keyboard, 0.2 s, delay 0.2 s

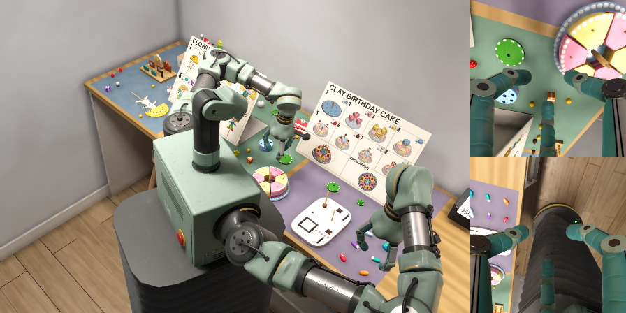R 385 906 649, 0 100 0, -87 1 -49, 53, tips 0 -35 147, 30 17 147, -30 18 146. L 206 1130 1246, -5 100 4, 3 5 -100, 47, tips 0 31 147, 27 -16 146, -27 -15 147. Base. Camera 2018, 3 68 73, 100 -4 0

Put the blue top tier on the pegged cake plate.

R> x1 L> a8 f6 w35 q12 l1
